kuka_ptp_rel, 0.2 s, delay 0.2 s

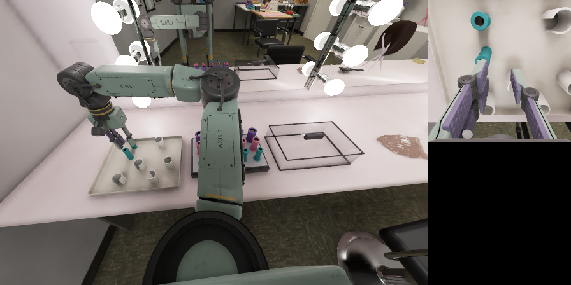R joints 15 109 -86 98 -71 91 -96, 634 299 116, -1 -1 -100, 0 -100 1, 30. Torso joints 568. Base. Head -6 49. Camera 234 -7 535, 66 -7 -75, -10 -100 0

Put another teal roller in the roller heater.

PTP_REL {A1 -0.60, A2 -0.42, A3 -0.58, A4 -0.26, A5 -0.48, A6 -0.40, A7 0.18}
